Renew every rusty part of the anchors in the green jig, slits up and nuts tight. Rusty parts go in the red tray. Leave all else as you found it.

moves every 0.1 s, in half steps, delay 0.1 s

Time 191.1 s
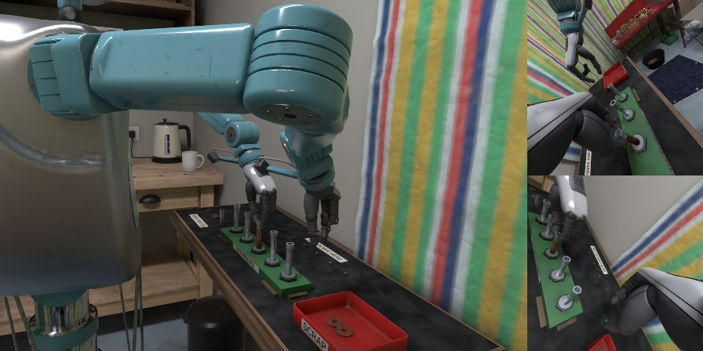C512 R531568429500600500559500581013t515527625i515567626m507543574e508494341 L503575474500600501431500573004t515468624i516441625m507456566e443499541

L500500500500432500500m500500497
L502500501500430500500
L504500502498418499500
L502500501501402498500e523548469
L502500501501394498500
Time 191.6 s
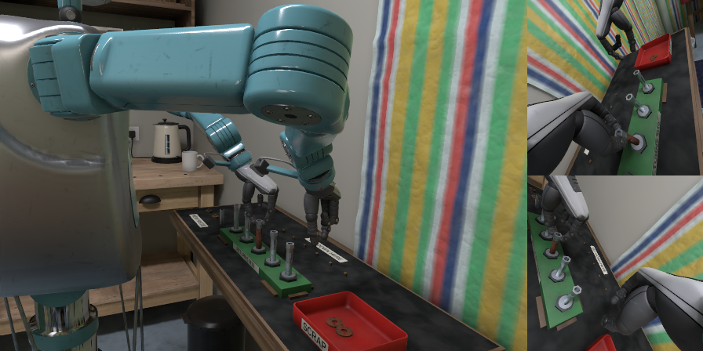C512 R531568429500600500559500581013t515527625i515567626m507543574e508494341 L503575474500600500400500509004t515467624i516441625m507456563e444509539

L500500500501392498500e546538433
L500500500500392500500
L500500500502394501500
L498500499502426501500e531524442
hold
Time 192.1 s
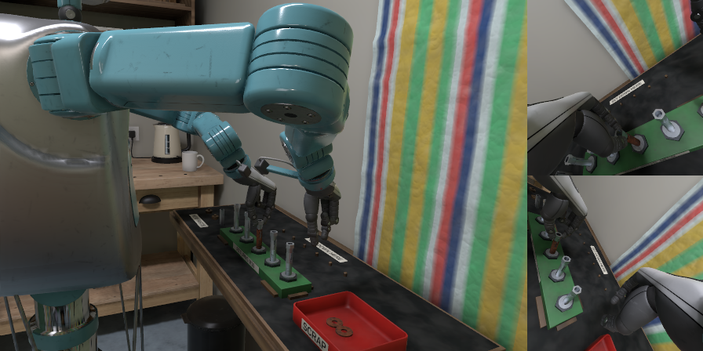C512 R531568429500600500559500581013t515527625i515567626m507543574e508494341 L503575474500600500428500431004t515467624i516441625m507456563e453518524

L500500500502494501500
Lt503490497m500499500
Lt502492498i501508498
Lt501497499i501503499
L500500500500502500500t499500500i500500499m500501500
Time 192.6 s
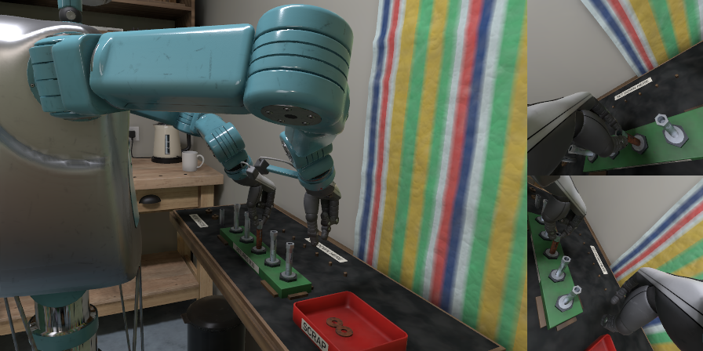C512 R531568429500600500559500581013t515527625i515567626m507543574e508494341 L503575474500600501432501426004t515468624i516441625m507455563e455519521

L500500500500506500500t499501500i500499500
L500500500500512500500t499502500i499498500
L500500500500544500500t500502500i500498500
L500502500499582502500t500504500i500497500
L499500502499602502500t500502500i500497500m500500501e456460577
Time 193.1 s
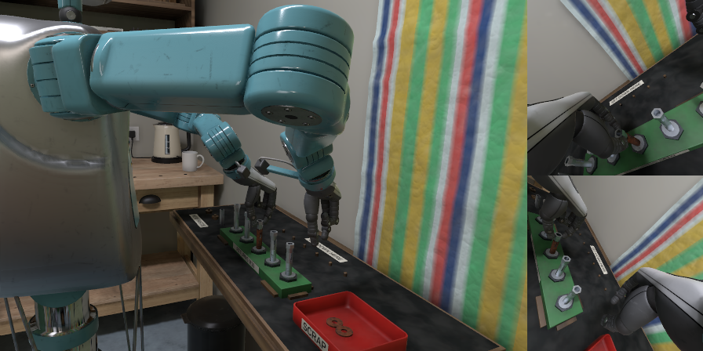C512 R532568429500600500559500581013t515527625i515567626m507543574e508494341 L503575474500600501417501444008t515470624i516438625m507456563e454517524

L499500502498608499500
L499500497498610499500i499498500m500500502e454456563
L499502497499610502500i500498500m500501507
L500498500497592501500m500500505e485444524
L502498501497572501500m500500504
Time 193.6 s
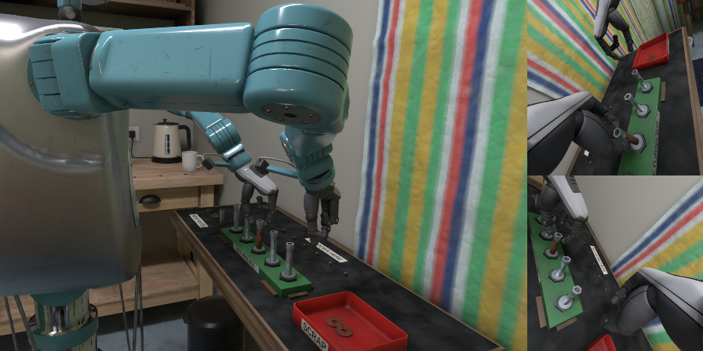C512 R531568429500600500559500581013t515527625i515567626m507543574e508494341 L503576474500600501407499538011t515472624i515434625m507457567e443506541

L502498501497560501500m499500502e512442492
L500498500498556499500t501501500m499500502
L502498501501554498500m500500502
L503500499500552500500m500500502e500532500
L501500498499552502500m500500502e494570504
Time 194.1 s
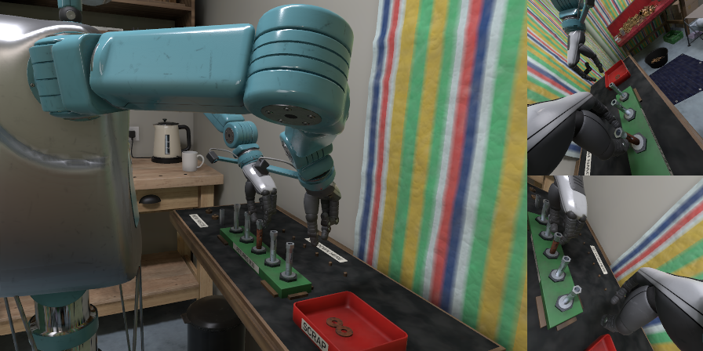C512 R531568429500600500559500581013t515527625i515567626m507543574e508494341 L503575474501600501440500580012t515473624i516434625m506457571e445494540

L497500501499554502500m500500502e494578499
L500500500500572500500m500500502e507576479
L498502499500594500500
L498500499498608499500
L498500499498610499500m500499501
